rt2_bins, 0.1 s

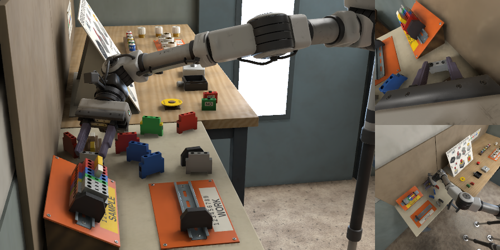R 926 268 50, 26 80 -54, 95 -31 0, 43. Base. Camera 811 1336 539, -8 -92 -38, -100 8 1

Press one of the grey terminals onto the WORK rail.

0 127 129 134 128 128 128 181 128 128 128
